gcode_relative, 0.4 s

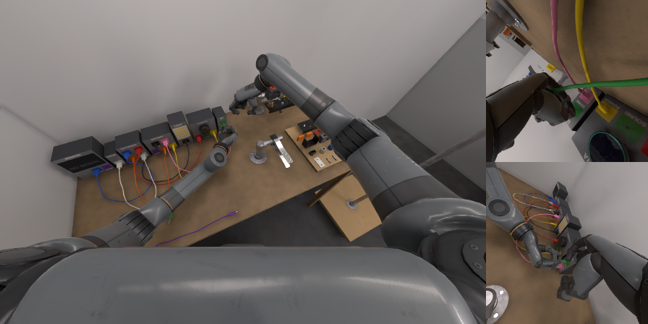R 666 -2 1000, -2 6 -100, 12 99 5, 18, tips 17 22 108, 26 70 109, 6 43 75, -13 40 66. L 677 94 899, 93 37 4, -37 88 30, 0, tips 20 -37 124, 24 -48 118, 6 -47 115, -12 -33 68. Base. Head 0 58. Camera 118 -1 1485, 53 0 -85, 0 -100 0

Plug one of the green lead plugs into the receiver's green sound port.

T2 G91 G1 X0.1 Y0.7 Z-0.5
T2 M100 (middle) 0.0 4.6 -0.6
